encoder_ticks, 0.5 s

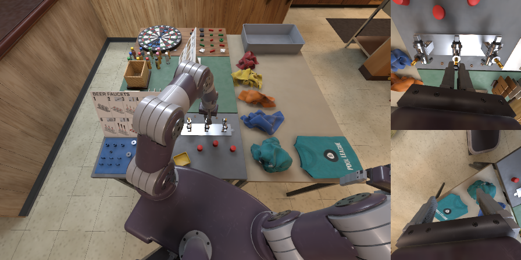R joints 43 24 -4 118 0 42 -43, 323 -433 360, 0 0 -100, 0 100 0, 94. L joints -2 34 49 70 -8 18 23, 507 183 157, 17 4 -98, -24 97 0, 13. Torso joints 915. Base. Head 25 60. Camera 3 27 918, 45 21 -87, 42 -91 0
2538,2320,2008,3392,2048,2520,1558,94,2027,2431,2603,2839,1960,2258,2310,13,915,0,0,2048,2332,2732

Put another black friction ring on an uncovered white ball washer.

2538,2320,2008,3392,2048,2520,1558,94,2028,2455,2602,2826,1966,2254,2303,9,915,0,0,2048,2331,2731
